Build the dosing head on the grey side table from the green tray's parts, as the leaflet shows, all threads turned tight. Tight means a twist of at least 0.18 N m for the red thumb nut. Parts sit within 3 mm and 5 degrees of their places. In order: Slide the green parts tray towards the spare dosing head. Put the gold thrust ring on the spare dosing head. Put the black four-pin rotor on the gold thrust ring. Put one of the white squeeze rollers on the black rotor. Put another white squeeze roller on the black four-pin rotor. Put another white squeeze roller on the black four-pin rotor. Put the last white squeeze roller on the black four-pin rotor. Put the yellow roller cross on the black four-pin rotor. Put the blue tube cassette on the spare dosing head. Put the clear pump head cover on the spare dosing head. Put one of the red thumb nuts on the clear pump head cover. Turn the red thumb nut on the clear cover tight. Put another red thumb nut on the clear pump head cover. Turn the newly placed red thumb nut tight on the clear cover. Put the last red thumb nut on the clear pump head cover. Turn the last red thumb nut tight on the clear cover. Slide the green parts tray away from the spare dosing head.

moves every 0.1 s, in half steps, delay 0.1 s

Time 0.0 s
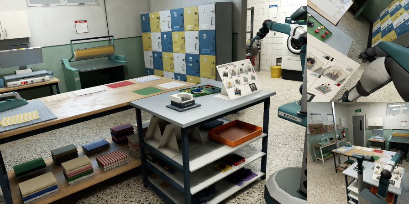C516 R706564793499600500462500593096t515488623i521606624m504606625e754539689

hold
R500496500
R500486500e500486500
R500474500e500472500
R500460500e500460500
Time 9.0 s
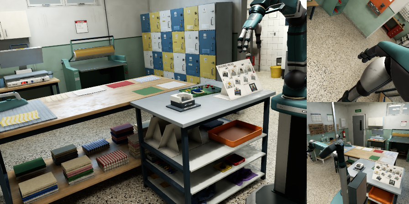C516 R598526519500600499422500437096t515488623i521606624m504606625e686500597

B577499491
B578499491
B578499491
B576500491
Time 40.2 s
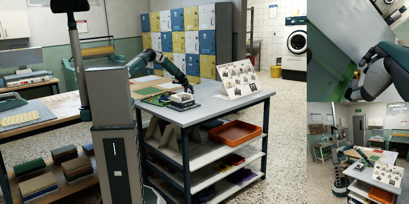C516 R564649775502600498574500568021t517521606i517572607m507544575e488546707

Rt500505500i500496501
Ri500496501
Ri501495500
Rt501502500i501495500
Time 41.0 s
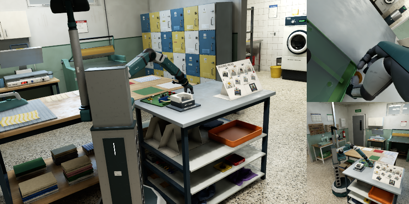C516 R564649775502600498574500568010t517528606i518563607m507544575e489546707

Rt500504500i500495500
Rt500504500i500495500
Rt500504500i500495500
Rt500503500i500495501
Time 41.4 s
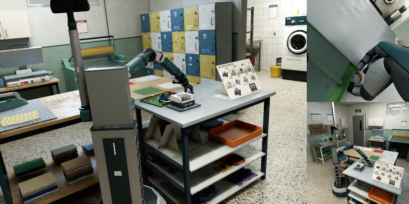C516 R564649775502600498574500568003t517532607i518557608m507544575e488546707

Rt500503500i500496501
Rt500503500i500496500
Rt500500499i500499499
Rt501502498i501497498m500500497
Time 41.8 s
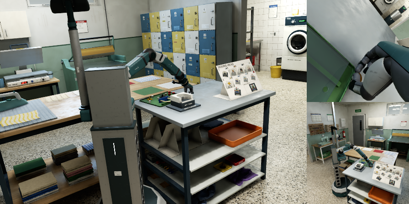C516 R564649775502600498574500568000t517536607i519552608m507543575e488546707

Rt501503498i501497498
Rm500500497
Ri500498500m500500497
Rm500500497
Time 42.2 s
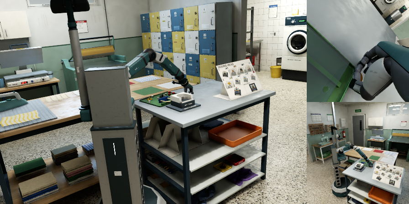C516 R564649775502600498574500568000t518538605i520550606m507544572e489546707

Rm500500497
R500492500t500499501i500503501m500500499
R502482500t499492502i498513502m500500502
R504476498t499487502i497520501m499501504
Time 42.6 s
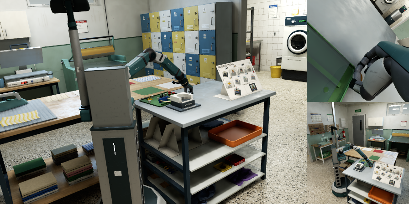C516 R564649775502600498574500568000t518537606i520550607m507544568e488546707

R504474494500502500500t499487501i497519500m499500505
R506474494t499490501
R506476494t500495500m500500502
R504486496t500498499i500501500
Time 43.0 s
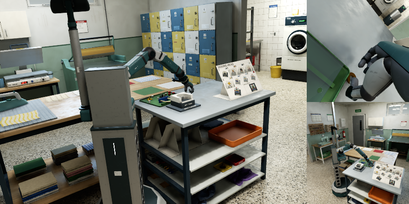C516 R565644774502600498574500567019t517524607i517571608m506544573e488543705

R502494498
hold
hold
R500504500498494496500
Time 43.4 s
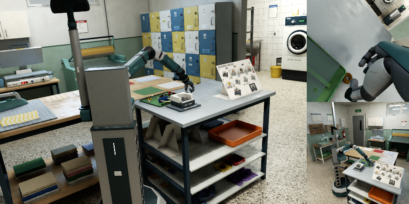C516 R565642773502600497574500567021t517522607i517572608m506544574e487542705

R500508500496488492500
R500512500494484488500
R502512498492482486500
R502512498492482486500
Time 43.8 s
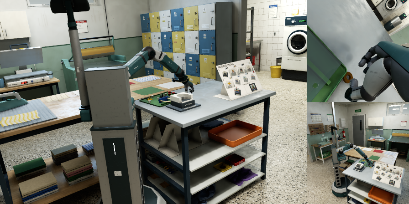C516 R566643773509599495568498573021t517522606i517572608m506544574e487543705

R500512500492482486500
R500512500494484488500
R500514500494488490500
R500520498496490492500
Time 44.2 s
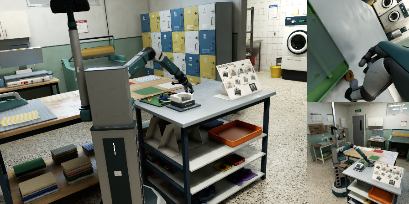C516 R566646773519598491558496581021t517522606i517572608m506544574e488543706

R500526500496492494500
R500524500
R500520500
hold
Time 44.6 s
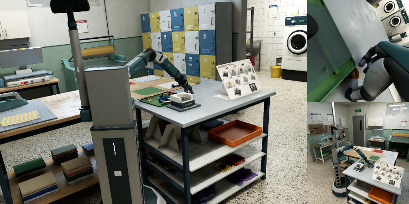C516 R566650773522597490554496584021t517522606i517572608m506544574e488546707

R500504500
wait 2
R500502500498500502500
R498502500
R498502500498500502500
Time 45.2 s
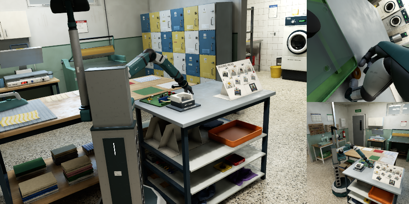C516 R566651773522597490554497584021t517522606i517572608m506544574e489547707

hold
hold
Rt501505500i501495500
hold
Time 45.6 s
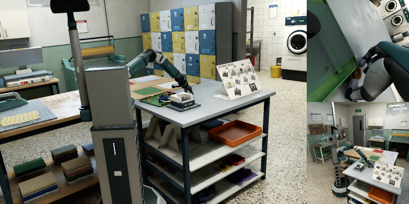C516 R566651773521597489554498584021t517522606i517572607m506544574e489547707

hold
Ri500495500
hold
Rt500502500i500496500
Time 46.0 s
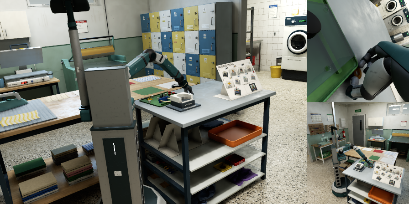C516 R566651773521597489554498584013t517526606i517566607m506544574e489547707

Rt500503500i500495500
Rt500499500i500500501
Rt500501499i500498499m500500499
Rt500502499i500498499m500500497
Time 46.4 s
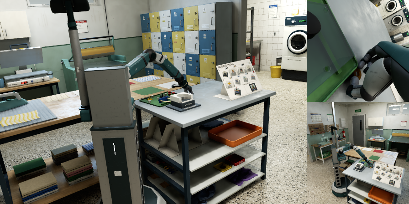C516 R566651773521597489554498584012t517526607i518564608m506544574e489547707

hold
R500496498t501503499i501496499m500500497
R502494498m500500497
R502488498m500500497
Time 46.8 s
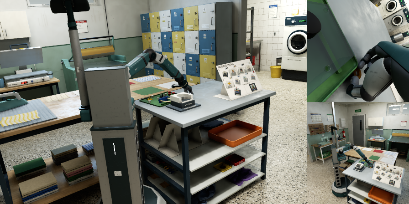C516 R566651772521597489554498584011t517528607i518564607m506544570e489547707

R502486498t500503499m500500497
R502484498
R502484498m500500497
R502482498
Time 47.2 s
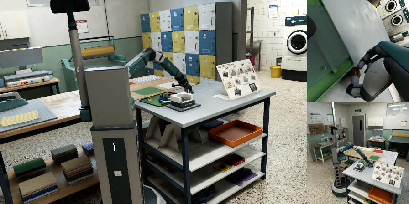C516 R566648772521597489554498584010t518529607i518563608m506544567e488545706

R500482500
R500488500
hold
hold
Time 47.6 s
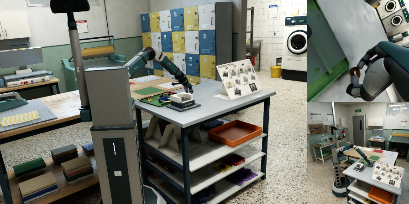C516 R567646772521597489554498584010t518529607i518563608m506544565e488543706

R500490500
R500480500
R506474494500502500500
R514472486502504500500
R528468472502506498500
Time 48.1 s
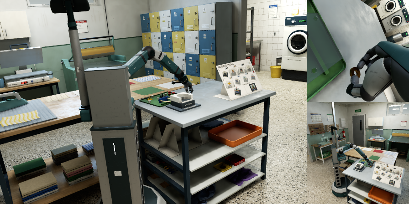C516 R567642772521597489555498584010t518529607i518563608m506544565e487541705

R540466458502510498500
R556464440502514496500
R566464426504516496500
R571466416504518494500
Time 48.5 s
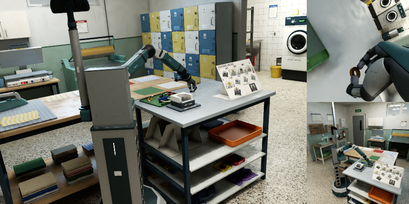C516 R575636764522597489560495580010t518529607i518563608m506544565e488538700

R571466412502518494500
R567468408502518494500
R565468406502518494500
R561468402502518494500
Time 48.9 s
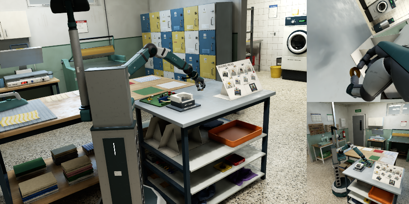C516 R589628746524596489570491571010t518529607i518563608m506544565e492536692

R559466400502518494500
R555468400502518494500
R551470400502518494500
R543472408502516494500
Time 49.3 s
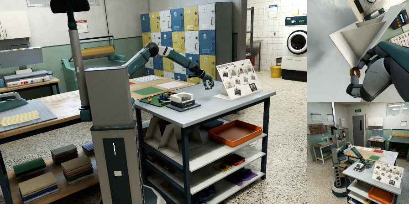C516 R602622726526596487578487562010t518529607i518563608m506544565e494535683

R537476418502514494500
R530480432500510496500
R522484446500508496500
R512490468
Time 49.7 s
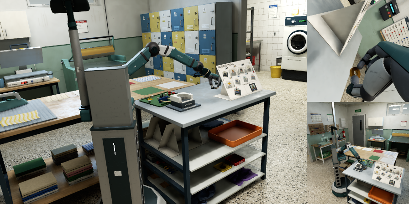C516 R610617710528595486583483553010t518529607i518563608m506544565e496534677

hold
hold
R500500498
hold
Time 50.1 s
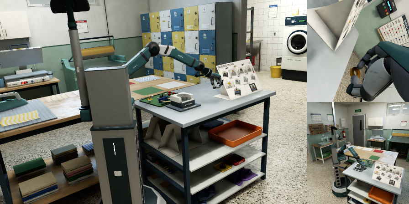C516 R611616706529595485584482552010t518529607i518563608m506544565e496533675

hold
B498500502
B491500509
B482500520
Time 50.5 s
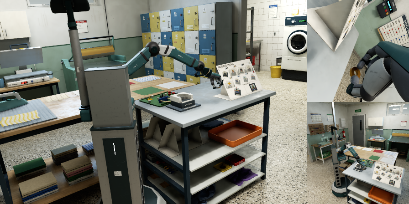C516 R611616706529595485584482552010t518529607i518563608m506544565e496533675

R498498498 B471499532
R498498500 B462499542
B454498551
B447497559
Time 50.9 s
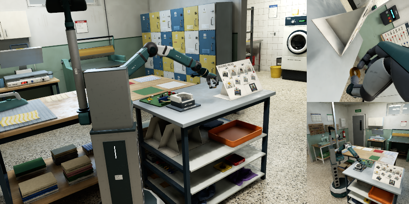C516 R604616710530595488578482560010t518529607i518563608m506544565e493533669

R500500500 B440496566
R498500500 B435496570
B431495573
B429495576
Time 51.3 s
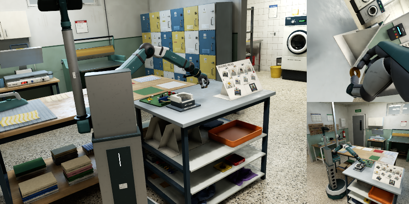C516 R588616718532595494565482574010t518529607i518563608m506544565e487533657

R500500502 B427495577
B428495577
B430495576
B433495572
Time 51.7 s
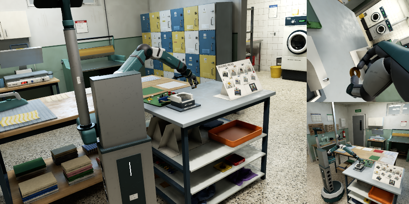C516 R568616721532595502547482587010t518529607i518563608m506544565e484533639

B438496566
B444496560
B451497552
R500500502 B459497543
